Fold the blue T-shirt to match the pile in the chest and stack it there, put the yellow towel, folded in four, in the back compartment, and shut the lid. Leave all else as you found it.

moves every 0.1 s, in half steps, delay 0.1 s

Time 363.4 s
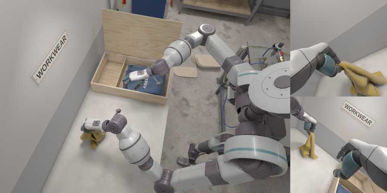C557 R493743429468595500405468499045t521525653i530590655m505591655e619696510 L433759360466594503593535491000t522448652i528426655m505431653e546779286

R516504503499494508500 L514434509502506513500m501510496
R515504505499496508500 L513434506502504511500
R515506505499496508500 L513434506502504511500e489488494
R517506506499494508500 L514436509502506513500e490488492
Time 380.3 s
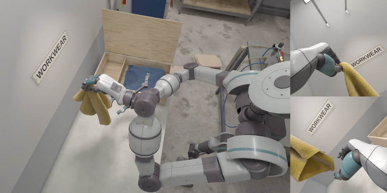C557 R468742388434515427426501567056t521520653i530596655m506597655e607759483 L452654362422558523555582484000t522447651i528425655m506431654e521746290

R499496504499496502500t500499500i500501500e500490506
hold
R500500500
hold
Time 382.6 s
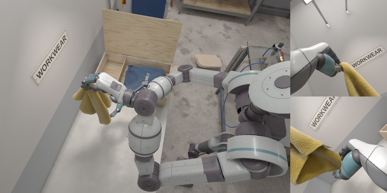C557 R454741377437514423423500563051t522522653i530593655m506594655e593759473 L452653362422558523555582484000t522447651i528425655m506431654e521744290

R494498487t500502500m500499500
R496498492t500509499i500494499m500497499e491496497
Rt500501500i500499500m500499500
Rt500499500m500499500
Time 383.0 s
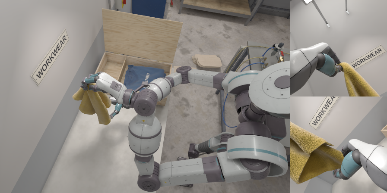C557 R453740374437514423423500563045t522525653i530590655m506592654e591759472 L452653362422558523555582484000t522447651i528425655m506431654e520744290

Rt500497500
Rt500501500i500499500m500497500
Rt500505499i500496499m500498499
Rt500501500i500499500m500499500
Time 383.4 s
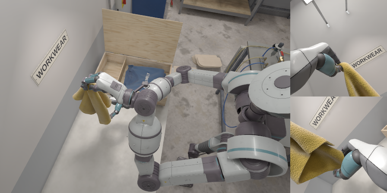C557 R453740374437514423423500563040t522528653i529588654m506589654e591758472 L452653362422558523555582484000t522447651i528425655m506431654e520744290

Rt500503500i500498500m500499500
Rt501510499i500493499m500496500
R503500499t500501500i500498500m500498500
Rt500505499i500496499m500498499
Rt499496501i500503501m500500501
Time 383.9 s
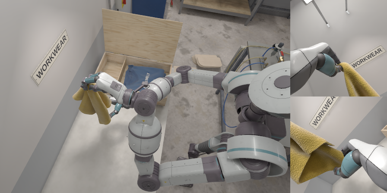C557 R453740374437514423423500563033t522532652i529584654m506587654e591759472 L452653362422558523555582484000t522447651i528425655m506431654e520744290

Rt499498501i500500501m500499501
Rt500499500i500501500m500501500
Rt501510498i500493498m500497499
Rt500502500i500498500m500499500
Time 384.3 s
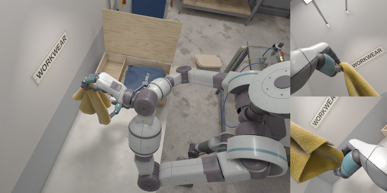C557 R453740374437514423423500563034t522531653i529584654m506586654e591759472 L452653362422558523555582484000t522447651i528425655m506431654e520744290

Rt500507499i500495500m500497500
Rt501511498i500493499m500495499
Rt499498501i500501500m500499500
Rt499495501i500503500
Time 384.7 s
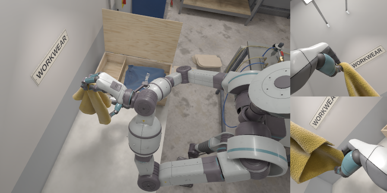C557 R453740374437514423423500563017t522542651i529577653m506582654e591759472 L452653362422558523555582484000t522447651i528425655m506431654e520744290

Rt499494502i500503501m500500501
R501500498i500502500m500501500
Rt501507498i500496499m500498499
Rt500501500i500500501m500499500
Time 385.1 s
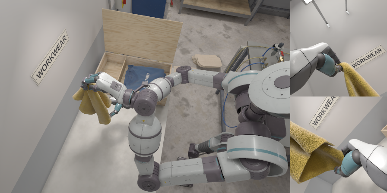C557 R453740374437514423423500563026t521536653i529581654m506583654e591759472 L452653362422558523555582484000t522447651i528425655m506431654e520744290

Rt500503499i500501500m500500501
Rt501509498i500496499m500498500
Rt500498501i500499500m500499500
Rt499498501i500498501m500496500
Rt499500500i500499500m500498499
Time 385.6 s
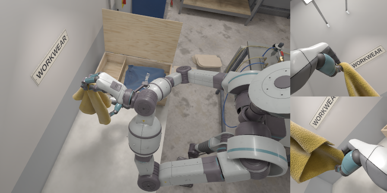C557 R453740374437514423423500563016t522543652i529578654m506581654e591759472 L452653362422558523555582484000t522447651i528425655m506431654e520744290

Rt501515496i500491497m500494498
Rt500501500i500498500m500498500
R502500501i500502501m500501501
Rt500503500i500498500m500499500
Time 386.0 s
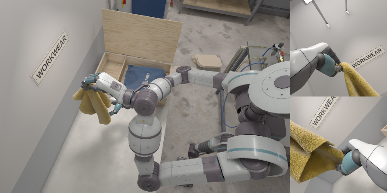C557 R453740374437514423423500563009t522546651i529574653m506577654e591759472 L452653362422558523555582484000t522447651i528425655m506431654e520744290

Rt500496502i500501501m500500501
Rt501500500i500499500m500499500
Rt501509497i500493498m500496499
Rt500500501i500499500m500499500
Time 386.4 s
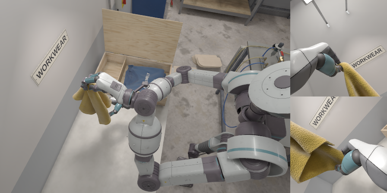C557 R453740374437514423423500563011t522544653i529574654m506577654e591759472 L452653362422558523555582484000t522447651i528425655m506431654e520744290

R501500498t499496501i500503501m500501500
Rt500505498i500497499m500498499
Rt502519493i500488496m500493498
Rt502522492i500485495m500492498
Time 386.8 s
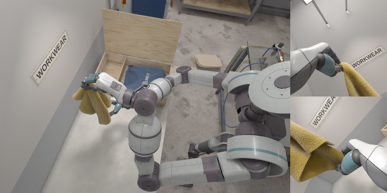C557 R453740374437514423423500563004t522548651i529571653m506574653e591759472 L452653362422558523555582484000t522447651i528425655m506431654e520744290

Rt499493502i500504501m500501501
Rt500498501i500501500m500502501
Rt501506498i500495498m500499500
Rt502516494i500489496m500495498
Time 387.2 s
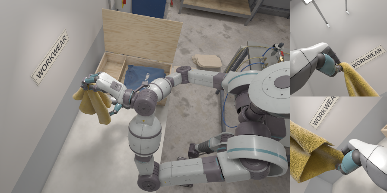C557 R453740374437514423423500563004t522548652i530572653m506572653e591759472 L452653362422558523555582484000t522447651i528425655m506431654e520744290

Rt503524490i499484494m500492497
Rt503526489i499482493m500493497
Rt503527488
Rt504528487i500481492m501493497
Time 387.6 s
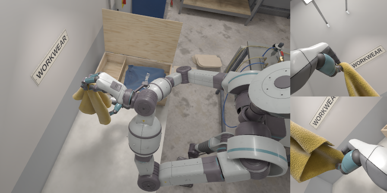C557 R453740374437514423423500563000t522550651i529570653m506569652e591759472 L452653362422558523555582484000t522447651i528425655m506431654e520744290

Ri500480492
hold
Rm500493497
Rt503528487m500492497
hold
Rt503529487i499480492
hold
Ri499479491
Ri498479491m501492496
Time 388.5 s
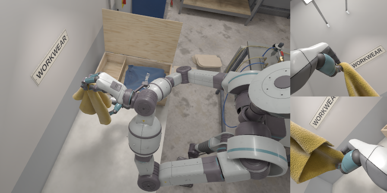C557 R453740374437514423423500563000t522551651i532570654m506568653e591759472 L452653362422558523555582484000t522447651i528425655m506431654e520744290

Rt504529487
Rt504529487
hold
hold
R507484515510502501500i500478491m500491496 L501512496
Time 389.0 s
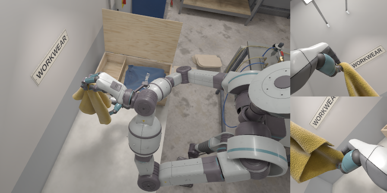C557 R453740374437514423423500563000t521552651i529570654m507568653e591759472 L452653362422558523555582484000t522447651i528425655m506431654e520744290

R514466532520502503500 L501526492
R515456541526500505500e505434553 L501532490500500500500
R516458539526498505500t504530486e505432553 L503532492499500497500
R515460541524500504500e509436548 L503532492
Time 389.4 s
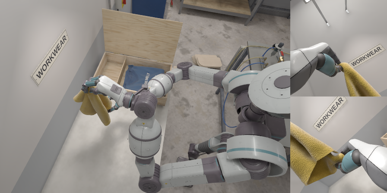C557 R456734380436523427423489563000t521552652i530569654m506568653e593748481 L452658361422558523555582483000t522447651i528425655m506431654e523749287

R514464539525500502500 L501534492
R513458541526500505500 L501530490501500498500
R514458539526498505500 L501530490
R516460539525498502500 L501534492499500497500
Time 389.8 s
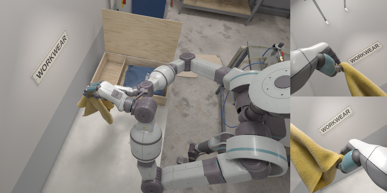C557 R459726389435534432424475560000t521552652i530569654m506568653e595736490 L452665359423559523557581483000t522447651i528425655m506431654e526754284

R516458539524500504500 L501530492
R514460539524500504500e516440533 L501530492e514518479
R514462539524500504500e517438531 L501532492501500498500
R515458537524500504500 L501532490499500497500
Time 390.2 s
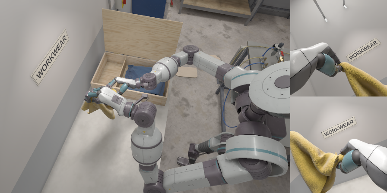C557 R462718398434544439425462555000t521552652i530570654m506568653e599723497 L452672357423560523557580483000t522447651i528425655m506431654e530759280

R515460537524500504500 L501532490
R513460534525500502500 L503534492499500497500
R512458532525500502500 L501534496
R510456527526498505500 L503536499501500498500
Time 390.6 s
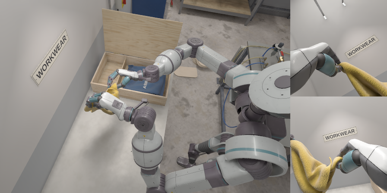C557 R465709406432552448426451547000t521552652i530570654m506568653e603713502 L453679355424561522559579482000t522447651i528425655m506431654e533763277

R506458519526498505500e508448513 L503542503
R504454512524500504500e501448509 L504544506499500497500
R503454510524500504500e501452504 L504546508
R501454509524500504500e501454503 L504546508499500497500
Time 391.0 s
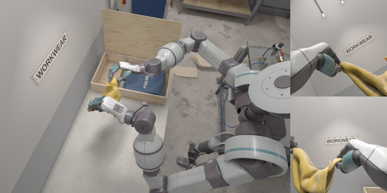C557 R467702410431558457428442538000t521552652i530570654m506568653e604705504 L453687356425562522560578482000t522447651i528425655m506431654e537768276

R503456510524500504500e499454502 L506546508
R504456508524500504500e499456502 L506546508501500498500
R504456508524500504500e499458502 L506548508499498497500
R502452507524500504500e502456501 L504542508499500497500
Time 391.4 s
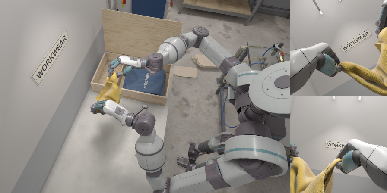C557 R467691412428563469430433525000t521552652i530570654m506568653e604693504 L454698358426564522561577482000t522447651i528425655m506431653e543775275

R501456509524500504500e503458499 L504546508
R504456508524500504500 L504546506501500498500
R504456508524500504500 L506548508
R503456510526500505500 L506546508499500497500
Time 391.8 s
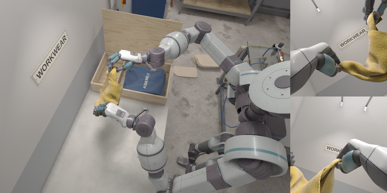C557 R468682415426565481433427513000t521552652i530570654m506568653e605685504 L455708359427565522562576482000t522447651i528425655m506431653e549780275

R501456509526500505500 L506546508
R502460507524500504500 L504540508499500497500
R502466505522500503500e503462497 L504536506
R503474503514500503500 L504526501501500498500t502480492i502521493m501507497
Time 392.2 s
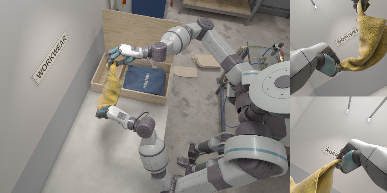C557 R468673417424565493435424499000t521552652i530570654m506568653e605677504 L456717361428566521564575481000t523447651i528425655m506431653e554784274

R501482503 L502520501t500496499i502511497m500501500
R501488503 L503510499t498509502i501502499m500496501
R499492502 L503506499i500503499m500497501
R500494500 L501504498t497511501i500500499m500494500
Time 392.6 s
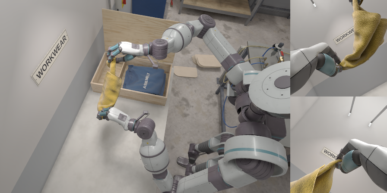C557 R468669418424564496436424496000t521552652i530570654m506568653e606675503 L457721361429567521564574481002t523450652i530425655m506430654e556786274

R501494498 L501504496t498506500i500501499m500498500
R501494498 L501504496t499505500i500497500m500496500
R500496500 L503506497t501500500i500498500m500499500
R500496500 L506506496t501502500i500495501m500496500e504500489
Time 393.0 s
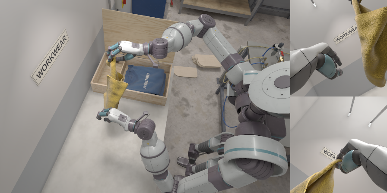C557 R468668417424564496436424496000t521552652i530570654m506568653e606674503 L457722360429567521564574481015t520461653i530426654m506425655e557787273

R500496500 L511508491t501500500i500498500m500499500
R500496500 L520510486499502502500t500504500i500495500m500496500
L526514479501502503500t500501500i500499500m500499500
L534516474501504504500t500504500i500496500m500496500
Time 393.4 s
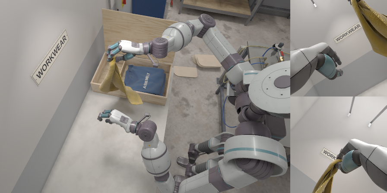C557 R468668418424564496436424496000t521552652i530570654m506568653e606674503 L460724358428566522563575481021t521462653i530421655m506421655e561788268

L539516473501504504500t500501500i500499500m500499500
L540518471502504505500t500504500i500496500m500496500
L540518471503504503500t500501500i500499500m500499500
L540520471501504503500t500504500i500496500m500496500
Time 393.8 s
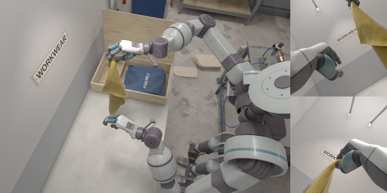C557 R468668418424564495436424496000t521552652i530570654m506568653e606674503 L468728352426563524560577480027t521465653i530418655m506418655e571792259

L536516475501504504500t500507500i500494500m500494500
L522512484t500510500i500491500m500491500
L508504494t500509500i500492500m500492500
hold
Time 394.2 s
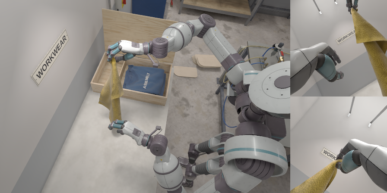C557 R468667417424564496436423496000t521552652i530570654m506568653e606674503 L474730347425561526558579479042t521473653i530411655m506411655e578793253

hold
Lm500499500
hold
R503498499 L501500498
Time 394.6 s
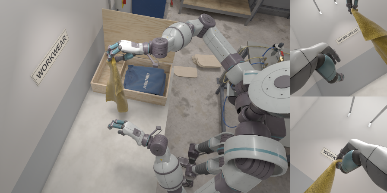C557 R468668418424564496436424496000t521552652i530570654m506568653e606674503 L474730348426562526558579479049t521477653i530407655m506407655e578793253

R503498499 L499500497
hold
hold
hold
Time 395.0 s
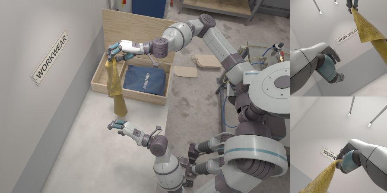C557 R468667417424564496436424496000t521552652i530570654m506568653e606674503 L474730347426562526558579479050t521477653i530407655m506407655e578793253

hold
hold
hold
hold
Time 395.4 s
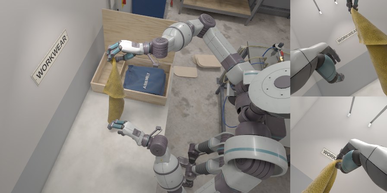C557 R468667417424564496436424496000t521552652i530570654m506568653e606674503 L474730347426562526558579479050t521477653i530407655m506407655e578793253

hold
hold
hold
hold
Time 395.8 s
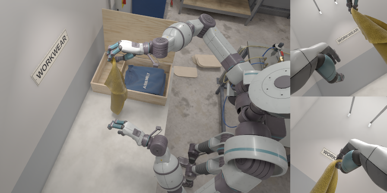C557 R468668417424564496436424496000t521552652i530570654m506568653e606674503 L474730347426562526558579479050t521477653i530407655m506407655e578793253

hold
hold
hold
hold
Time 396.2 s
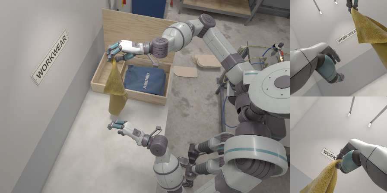C557 R468667417424564496436424496000t521552652i530570654m506568653e606674503 L474730347426562526558579479050t521477653i530407655m506407655e578793253

hold
hold
hold
hold
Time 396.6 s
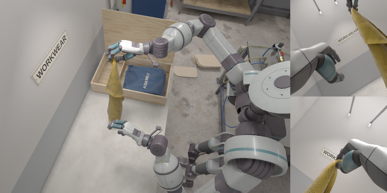C557 R468667417424564496436424496000t521552652i530570654m506568653e606674503 L474730347426562526558579479050t521477653i530407655m506407655e578793253

hold
hold
hold
hold
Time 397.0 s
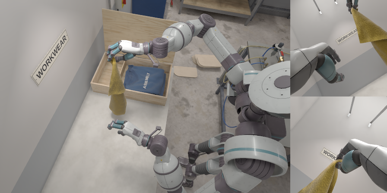C557 R468667417424564496436424496000t521552652i530570654m506568653e606674503 L474730347426562526558579479050t521477653i530407655m506407655e578793253

hold
hold
hold
hold
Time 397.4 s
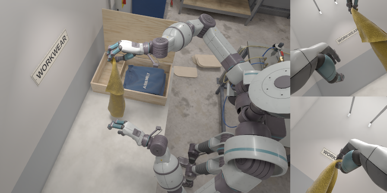C557 R468667417424564496436424496000t521552652i530570654m506568653e606674503 L474730347426562526558579479050t521477653i530407655m506407655e578793253

hold
hold
hold
hold
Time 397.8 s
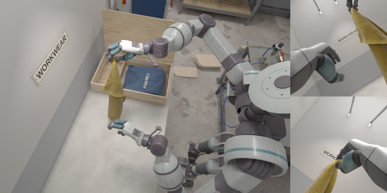C557 R468667417424564496436424496000t521552652i530570654m506568653e606674503 L474730347426562526558579479050t521477653i530407655m506407655e578793253

hold
hold
hold
hold
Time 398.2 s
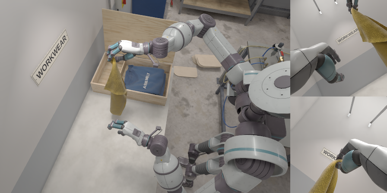C557 R468667417424564496436424496000t521552652i530570654m506568653e606674503 L474730347426562526558579479050t521477653i530407655m506407655e578793253

hold
hold
hold
hold
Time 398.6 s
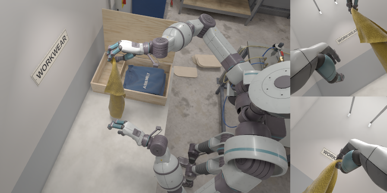C557 R468667417424564496436424496000t521552652i530570654m506568653e606674503 L474730347426562526558579479050t521477653i530407655m506407655e578793253

hold
hold
hold
hold
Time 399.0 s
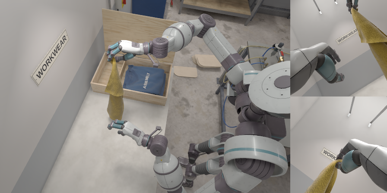C557 R468667417424564496436424496000t521552652i530570654m506568653e606674503 L474730347426562526558579479050t521477653i530407655m506407655e578793253

hold
hold
hold
hold
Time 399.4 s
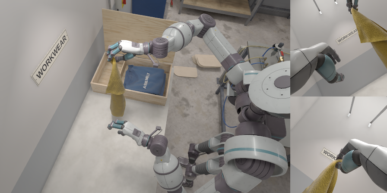C557 R468667417424564496436424496000t521552652i530570654m506568653e606674503 L474730347426562526558579479050t521477653i530407655m506407655e578793253

hold
hold
hold
hold
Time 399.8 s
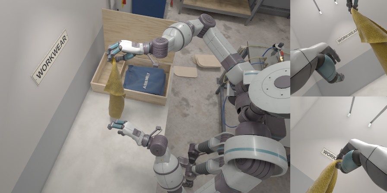C557 R468667417424564496436424496000t521552652i530570654m506568653e606674503 L474730347426562526558579479050t521477653i530407655m506407655e578793253

hold
hold
hold
hold
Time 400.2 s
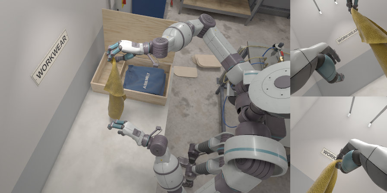C557 R468667417424564496436424496000t521552652i530570654m506568653e606674503 L474730347426562526558579479050t521477653i530407655m506407655e578793253

hold
hold
hold
hold
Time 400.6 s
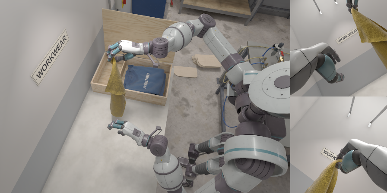C557 R468667417424564496436424496000t521552652i530570654m506568653e606674503 L474730347426562526558579479050t521477653i530407655m506407655e578793253

hold
hold
hold
hold
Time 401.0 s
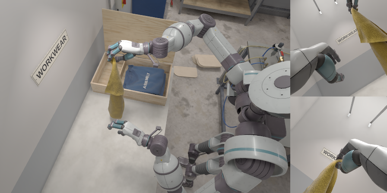C557 R468667417424564496436424496000t521552652i530570654m506568653e606674503 L474730347426562526558579479050t521477653i530407655m506407655e578793253

hold
hold
hold
hold
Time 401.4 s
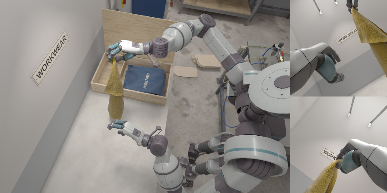C557 R468667417424564496436424496000t521552652i530570654m506568653e606674503 L474730347426562526558579479050t521477653i530407655m506407655e578793253

hold
hold
hold
hold
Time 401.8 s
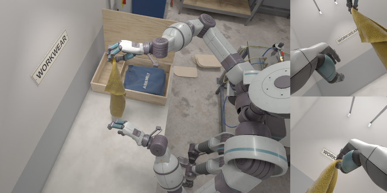C557 R468667417424564496436424496000t521552652i530570654m506568653e606674503 L474730347426562526558579479050t521477653i530407655m506407655e578793253

hold
hold
R499500502501494498500 L496494505507504492500
R499500502501488496500 L491488507512506483500e470484500
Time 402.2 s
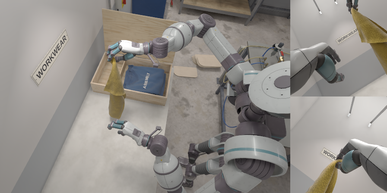C557 R468668417424565495436424496000t521552652i530570654m506568653e606674503 L474730347426562527558579479050t521477653i530407655m506407655e577793253

R499498504502486494500 L487484508515508480500
R499500504502486494500 L487486508515510480500
R499502502501486496500 L489488509515510480500
R499498502501486496500 L489486509515508480500t501499500
